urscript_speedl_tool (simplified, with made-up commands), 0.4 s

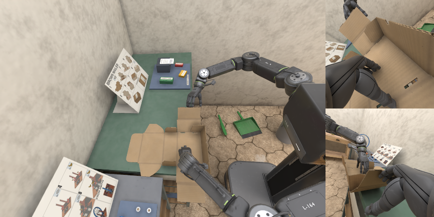R 130 734 645, 3 82 -56, -73 -37 -58, 70, tips 12 -2 105, 19 81 105, 3 81 105, -11 81 103, -23 82 89. L 48 830 363, -4 100 1, -3 1 -100, 78, tips 14 5 105, 18 -84 106, 3 -87 104, -11 -86 103, -24 -85 87. Base. Camera 844, -7 75 66, 100 10 0

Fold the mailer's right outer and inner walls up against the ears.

right: speedl(in_tool([0.038, 0.132, 0.055, -0.20, -0.08, -0.50]), a=5)
right: rq_move(32)
right: set_thumb([0.000, 0.000, 0.000])
right: set_index([0.000, 0.000, 0.000])
right: set_middle([0.000, 0.000, 0.000])
right: set_ring([0.000, 0.000, 0.000])
right: set_little([0.000, 0.000, 0.000])
left: speedl(in_tool([0.000, 0.000, 0.000, 0.00, 0.00, 0.00]), a=5)
left: rq_move(8)
left: set_thumb([0.000, 0.000, 0.000])
left: set_index([0.000, 0.000, 0.000])
left: set_middle([0.000, 0.000, 0.000])
left: set_ring([0.000, 0.000, 0.000])
left: set_little([0.000, 0.000, 0.000])
set_base([0.000, 0.000, 0.000])
